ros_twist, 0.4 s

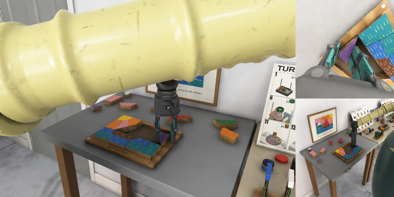R 623 -320 39, 0 0 -100, -49 87 0, 36. Base. Camera 0 -597 455, 81 45 -38, 48 -87 -1

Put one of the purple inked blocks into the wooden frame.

twist: {linear: {x: -0.001, y: -0.007, z: -0.001}, angular: {x: 0.00, y: 0.00, z: 0.00}}
gripper: {position: 0.031}
cmd_vel: {linear: {x: 0.000, y: 0.000}, angular: {z: 0.000}}
